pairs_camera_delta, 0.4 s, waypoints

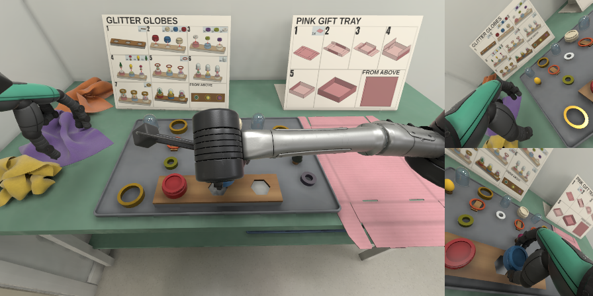R 1 53 408, -2 68 74, 24 -71 66, 48, tips 15 15 124, 24 78 125, 6 78 125, -10 42 56, -22 42 51. L -300 -22 363, 0 68 74, -11 73 -67, 68, tips 15 -5 124, 24 -89 126, 6 -88 126, -10 -41 66, -22 -39 60. Base. Head 0 35. Camera 417, 0 -68 -74

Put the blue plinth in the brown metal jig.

R: position x=-12 y=+18 z=+6 rotation rx=+0.0 ry=+3.5 rz=+2.3 grip=-15 thumb thumb_x=+1 thumb_y=+18 thumb_z=-3 index index_x=-1 index_y=-9 index_z=-1 middle middle_x=+0 middle_y=-10 middle_z=-2 ring ring_x=+0 ring_y=+0 ring_z=+0 little little_x=+0 little_y=+0 little_z=+0 | L: position x=+1 y=+0 z=+0 grip=+1 thumb thumb_x=+0 thumb_y=+0 thumb_z=+0 index index_x=+0 index_y=+0 index_z=+0 middle middle_x=+0 middle_y=+0 middle_z=+0 ring ring_x=+0 ring_y=+0 ring_z=-1 little little_x=+0 little_y=+0 little_z=+0 | base forward=+0 left=+0 turn_left=+0.0 | head pan=-0.1 tilt=+0.1
